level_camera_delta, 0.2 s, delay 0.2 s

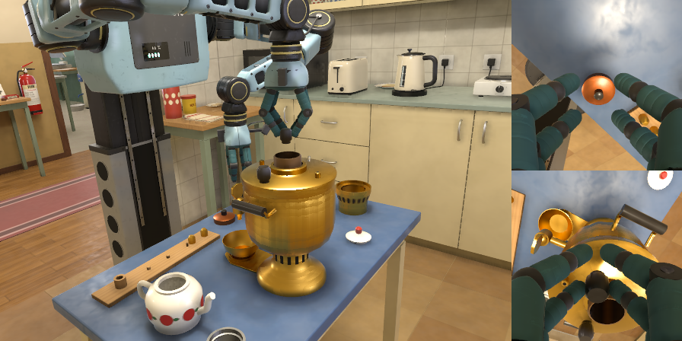R 54 181 778, -1 100 1, 97 2 -24, 5, tips 19 -11 131, 19 11 131, -19 18 131, -19 -17 130. L -64 344 985, 0 100 0, 18 0 -98, 28, tips 19 22 131, 19 -22 131, -19 -22 131, -19 22 131. Base. Camera 476, -2 33 95, 100 6 0

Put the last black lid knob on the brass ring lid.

R539514492499463498499i500500500m500483493r500517493 L500500500500500500499t500500500i500500500m500500500r500500500 B500500500
